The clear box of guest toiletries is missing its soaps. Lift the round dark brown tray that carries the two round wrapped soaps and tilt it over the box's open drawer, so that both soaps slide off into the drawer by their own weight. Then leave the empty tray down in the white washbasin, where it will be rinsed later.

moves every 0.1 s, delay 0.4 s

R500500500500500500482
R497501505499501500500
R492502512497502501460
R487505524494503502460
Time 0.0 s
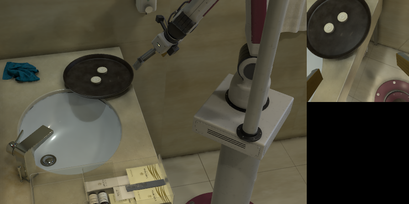C541 R502792655456585528567510573144

R483508536491504504460
R485509537491504505460
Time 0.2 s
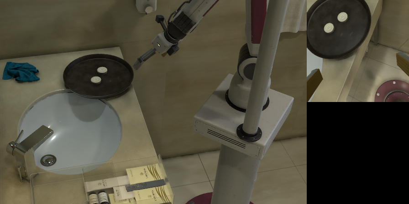C541 R502792655456585528567510573144

R489507530493504505460
R494504520496503504464
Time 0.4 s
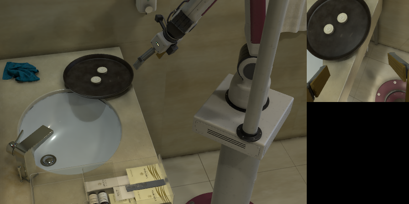C541 R501793657456586527568512572105

R496501514498502504500
R497501511499502503500
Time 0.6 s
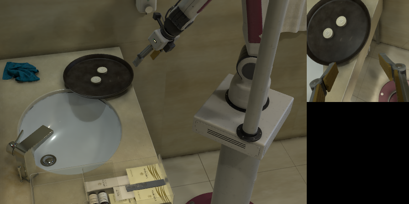C541 R498794662455586524569516570075

R498502511499502503500
R498502510500502503500
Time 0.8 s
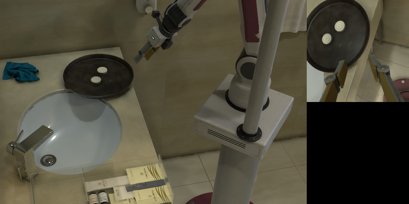C541 R496796666454586521570521568043

R498503510500501503500
R498503509500501504500
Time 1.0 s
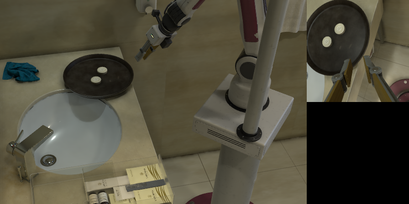C541 R495796668453586520571523567025

R498503509500501504500
R499503509499502503500
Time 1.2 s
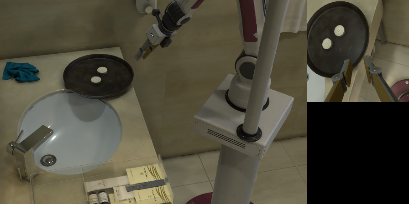C541 R495796670452585520571525566025

R498503510499502503500
R498503509
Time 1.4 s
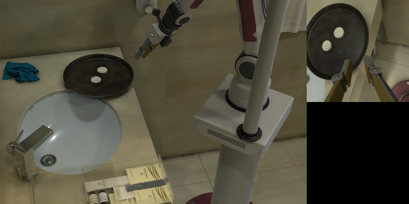C541 R494797671451585520571526566025

R498503510499501503493
R497507514499503505500
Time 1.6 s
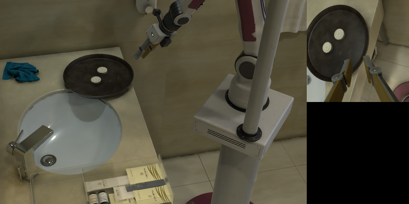C541 R494797673449584520571528565025

R496511522499504508500
R495516529499506510500
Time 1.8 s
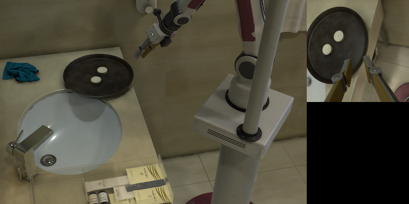C541 R494798674448583520571529564025

R494519534501508512500
R491523536503509514500
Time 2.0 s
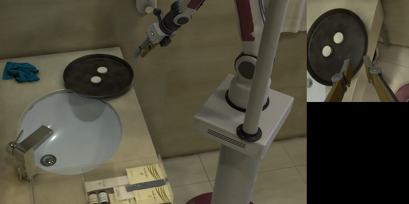C541 R493798676447583520571530563025

R491524534504510513500
R492522528505509511500
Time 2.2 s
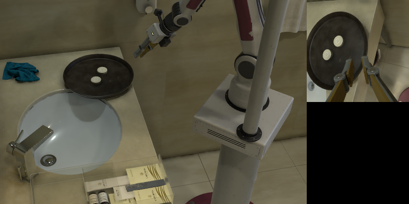C541 R493800678445581520571533562018

R494516519
R496509510503504504500
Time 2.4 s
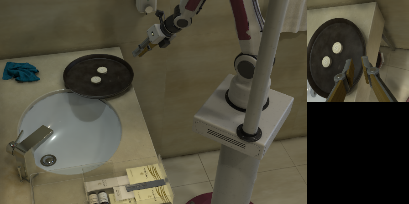C541 R491803684440577522571539559018

R498504504
hold
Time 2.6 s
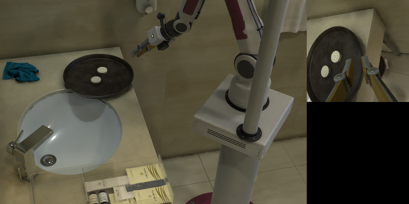C541 R489807689436572526571543556018

hold
hold
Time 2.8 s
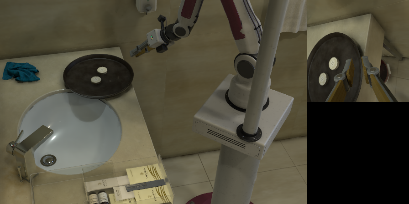C541 R488810692434569530571545554018

R495508500
R489516500
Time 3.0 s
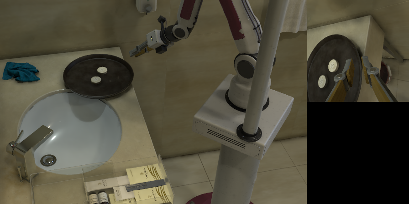C541 R488810693434568531571545554018

R484523501
R483524501
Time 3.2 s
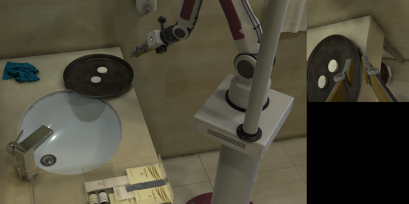C541 R488810693434568531571545554018

R485523502
R486521502
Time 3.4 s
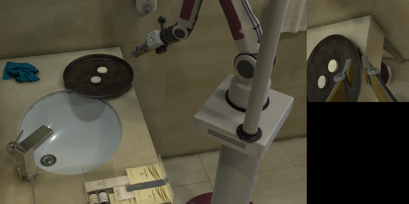C541 R488811692434568531571545554018

R488518502
R489515502
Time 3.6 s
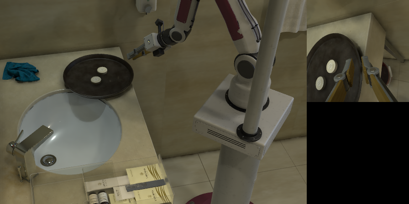C541 R485815692434568531571545554018

R493510501
hold
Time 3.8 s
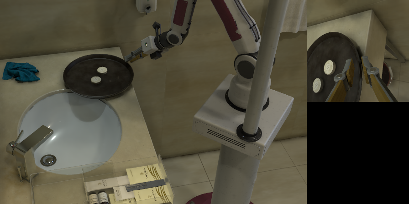C541 R483818693434568531571545554018

hold
R499501500500499501482
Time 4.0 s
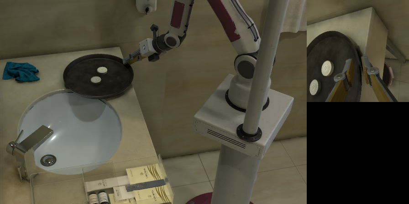C541 R481821693434568531571545554018

hold
hold
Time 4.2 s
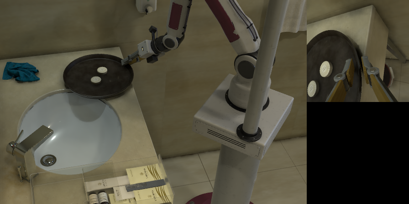C541 R480823693434568531571545554018

R500500500500500500500
hold
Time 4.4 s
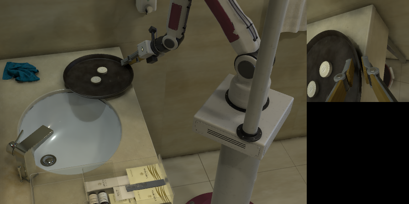C541 R479823693434568531571545554018

hold
hold
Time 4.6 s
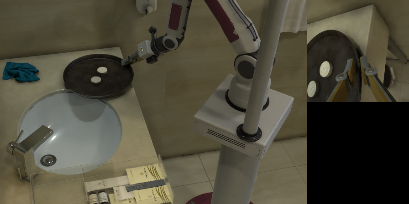C541 R479823693433568531571545554013

hold
hold
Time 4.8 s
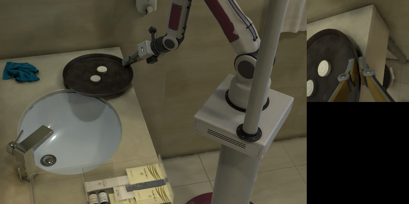C541 R479823693433568531571545554006

R500493500
R500486499498499502500
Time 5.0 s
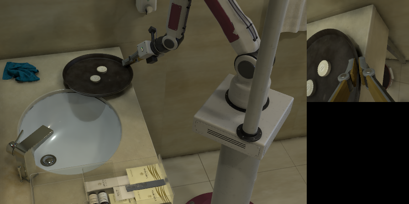C541 R479823693434568531571544554006

R500475497498498502500
R499468495498497503500
R499467493498497503500
R499471493499497503500
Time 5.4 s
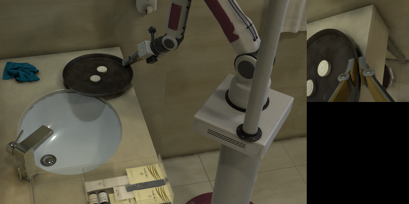C541 R479823693434568531571544554006

R500480494499498502500
hold
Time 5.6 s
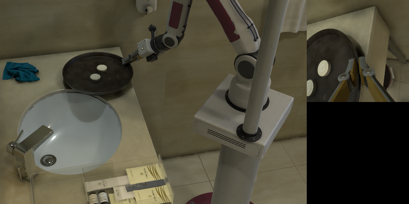C541 R479820693433568530571545555006

hold
hold
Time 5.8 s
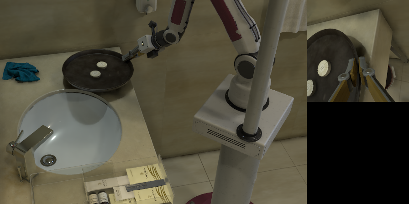C541 R479815692432568529569546556006

R500499500499500502500
hold
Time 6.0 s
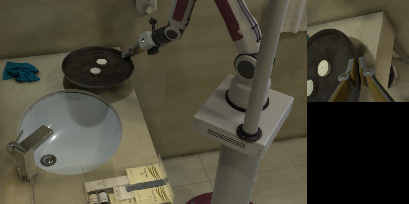C541 R479811691432568527568546557006

hold
R500500500
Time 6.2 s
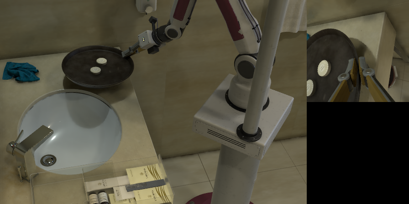C541 R479810691432568527568546557006

R500499499
R499497494500497500500
R498494487501494499500
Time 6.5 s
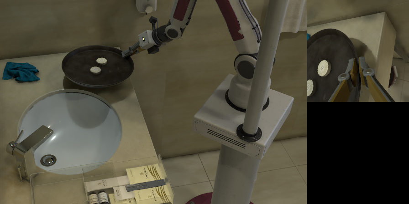C541 R479810690431567527568546557006

R497490475502489498500
R496486463503485498500
R493484448502481499500
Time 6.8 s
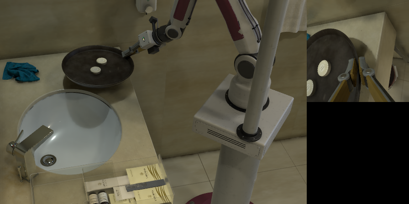C541 R479810691431567527568547557006

R492484436501479500500
R491485428499477501500
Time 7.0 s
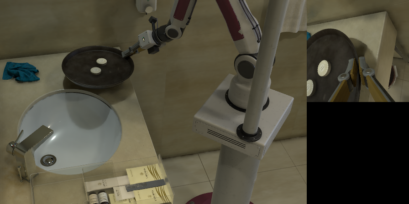C541 R479810690431568527567546558006

R491485425499476502500
R491486423498475502500
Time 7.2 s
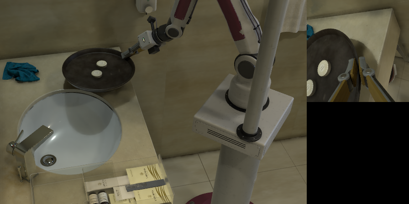C541 R479808685431569522564543564006

R492487422498475502500
R493487422498475502500
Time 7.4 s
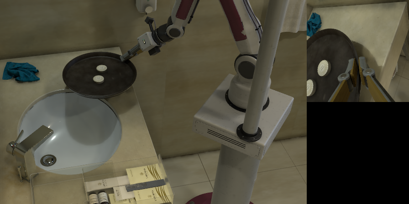C541 R478806676430569516557541571006

R495488422498476501500
R498487422499476501500
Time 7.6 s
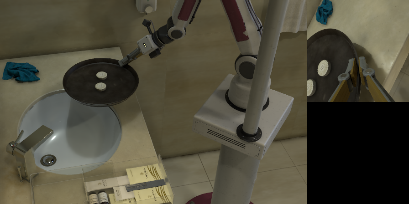C541 R477803664428569507547541578006

R500486422499476500500
R504484423502476500500
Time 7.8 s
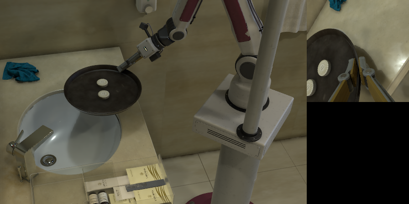C541 R476801652427569498536541583006

R507481425504477500500
R511478430509478501500
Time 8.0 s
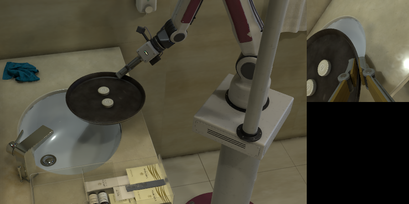C541 R475800640428568488525542587006

R513475437512480502500
R514471446516483502500
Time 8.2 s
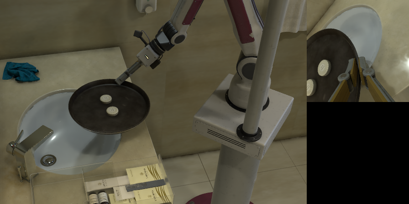C541 R476798629430569480514541590006

R513468456519486502500
R510464465520490503500
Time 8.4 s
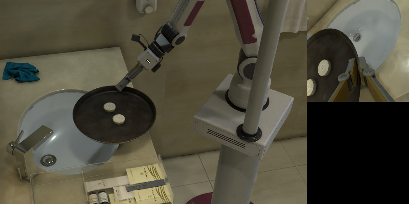C541 R477795617434570473503538592006

R506462472521493503500
R503461475520495503500
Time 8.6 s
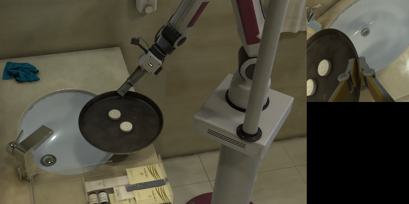C541 R479792607436571471492532594006

R500462475520496503500
R497464473519496505500
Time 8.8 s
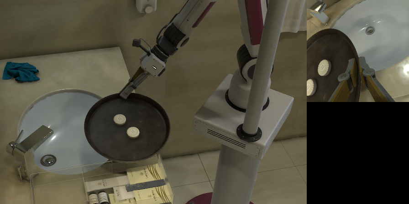C541 R481788601438573472485524596006

R494465471518495506500
R491467468517493506500
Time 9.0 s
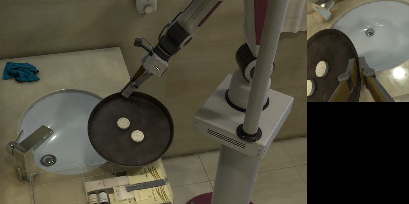C541 R483781595437575480479509597006

R490469466517492506500
R489471463517490506500
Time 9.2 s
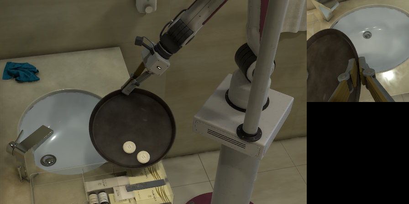C541 R483776592437577485477500597006

R489473462516489507500
R490475461515488507500
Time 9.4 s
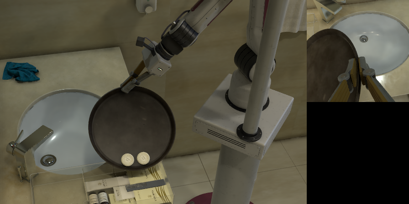C541 R483769587434575495475485596006

R491477461514487508500
R493479461514487508500
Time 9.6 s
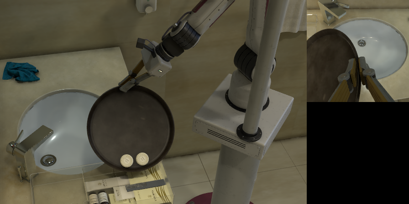C541 R481765582432573499472474592006

R496481461513486508500
R500484463512485508500
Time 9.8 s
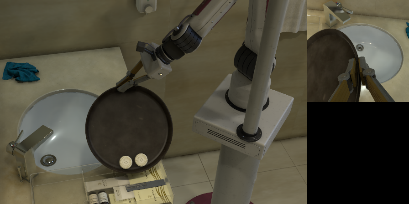C541 R480761578430571502469467589006

R504487465512484508500
R508491468511484508500
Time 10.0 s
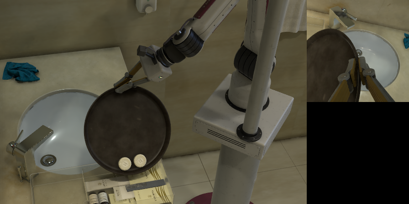C541 R479757570426567504464455582006

R510495471511485507500
R511498473509486506500
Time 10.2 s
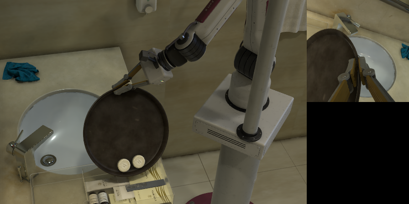C541 R478754564423563504461448576006

R511499474508486506500
R511499476508487506500
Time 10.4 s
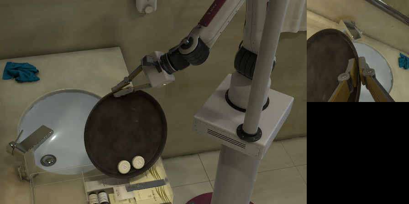C541 R478751558420560502458441569006

R510499478507487506500
R509498478507488505500
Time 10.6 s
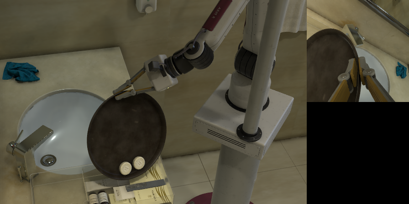C541 R480750554417556499455435561006

R508498480506489504500
R508498480506489504500
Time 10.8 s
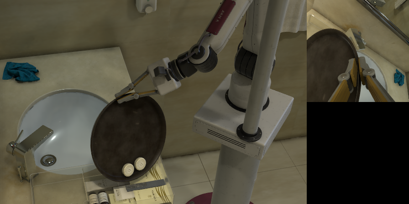C541 R482750550415553495453430554006

R507498482505490504500
R506498484504491504500
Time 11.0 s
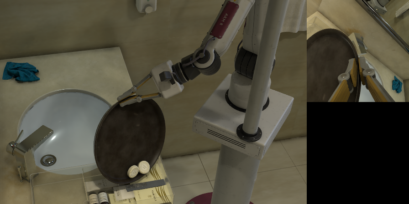C541 R483750546414550492452426548006

R505498486504493503500
R504498490503495502500
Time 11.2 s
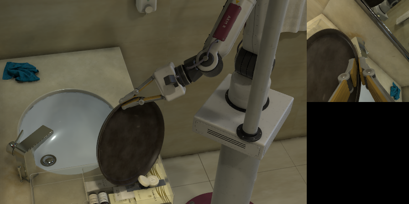C541 R485750543413548488452423542006

hold
hold
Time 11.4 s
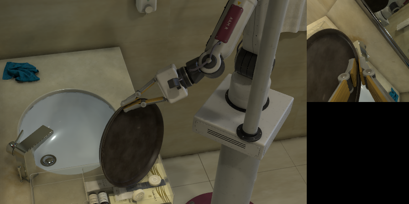C541 R486750540413546484451421537006

hold
hold
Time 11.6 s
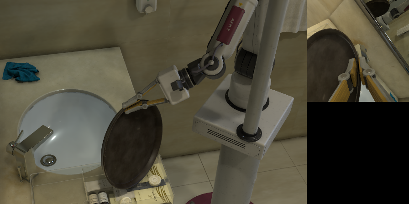C541 R487749538413545482451419533006

hold
hold
